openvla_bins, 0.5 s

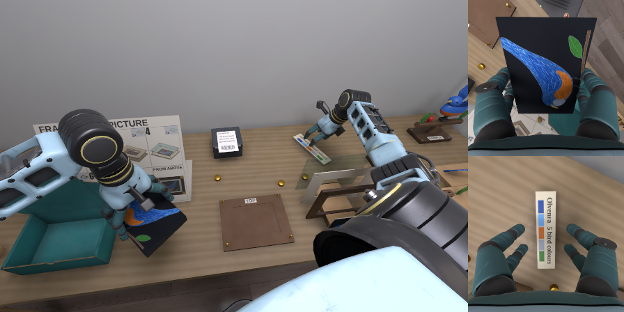R 332 -77 831, -17 41 90, 86 -38 33, 61, tips 19 -39 131, 19 38 131, -19 39 131, -19 -39 131. L -205 122 465, 1 67 74, -65 57 -50, 103, tips 19 59 132, 19 -60 132, -19 -60 132, -19 59 132. Base. Head -34 49. Camera 658, 0 -66 -75

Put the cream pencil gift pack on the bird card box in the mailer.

122 139 153 128 128 128 140 128 128 128 128 128 128 128 128 128 128 128 128 128 128 128 128 128 128 200 128 128 128 128 128 128 128 128 128 128 128 128 128 128 128 128 128
